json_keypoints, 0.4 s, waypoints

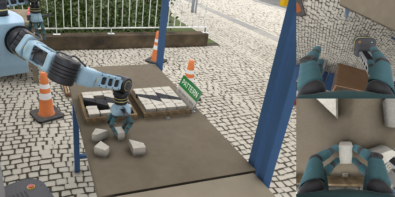R 370 -459 882, 0 0 -100, -96 29 0, 28, tips 19 -22 131, 19 22 131, -19 22 131, -19 -22 131. L 352 404 1090, 0 0 -100, 0 -100 0, 112, tips 19 66 131, 19 -66 131, -19 -66 131, -19 66 131. Base. Camera -347 -1484 1646, 58 69 -44, 78 -62 7
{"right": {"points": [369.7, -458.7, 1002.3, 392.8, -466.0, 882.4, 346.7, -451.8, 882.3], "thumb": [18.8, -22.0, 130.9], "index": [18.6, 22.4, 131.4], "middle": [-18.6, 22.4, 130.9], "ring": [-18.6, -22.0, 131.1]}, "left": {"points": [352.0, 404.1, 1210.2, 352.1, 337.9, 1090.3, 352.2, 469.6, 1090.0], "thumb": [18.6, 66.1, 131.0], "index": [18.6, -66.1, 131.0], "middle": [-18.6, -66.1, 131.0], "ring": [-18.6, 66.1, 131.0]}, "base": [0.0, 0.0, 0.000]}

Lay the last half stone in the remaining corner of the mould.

{"right": {"points": [385.6, -444.3, 1047.3, 401.1, -448.9, 927.3, 370.3, -440.0, 927.3], "thumb": [18.8, -8.2, 125.4], "index": [18.6, 0.2, 121.9], "middle": [-18.6, 1.9, 122.4], "ring": [-18.6, -0.7, 122.7]}, "left": {"points": [352.2, 403.8, 1210.3, 352.2, 337.7, 1090.4, 352.3, 469.4, 1090.1]}, "base": [0.1, 0.0, 0.000]}
